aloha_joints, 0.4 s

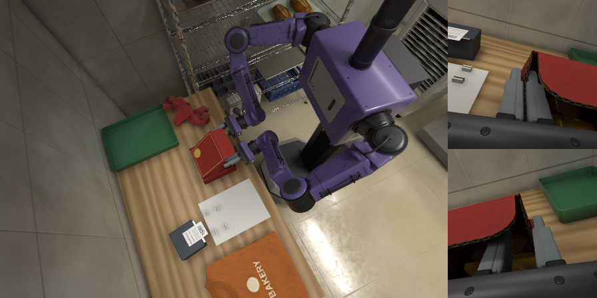R joints 94 16 35 111 -49 110 108, 537 -84 129, 99 12 -9, 11 -99 -4, 28. L joints 75 16 56 104 -60 132 78, 525 65 129, 98 19 -9, 20 -98 5, 7. Torso joints 827. Base. Camera 555 398 1083, -4 -39 -92, -96 27 -7
[1.309, 0.285, 0.983, 1.811, -1.044, 2.310, 1.367, 0.07, 1.634, 0.277, 0.603, 1.939, -0.852, 1.926, 1.890, 0.30, 0.827, 0.000, 0.000, 0.000]

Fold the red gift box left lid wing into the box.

[1.310, 0.285, 0.985, 1.810, -1.041, 2.308, 1.367, 0.09, 1.786, 0.386, 0.560, 2.208, -0.664, 1.764, 1.804, 0.35, 0.826, 0.000, 0.000, 0.000]
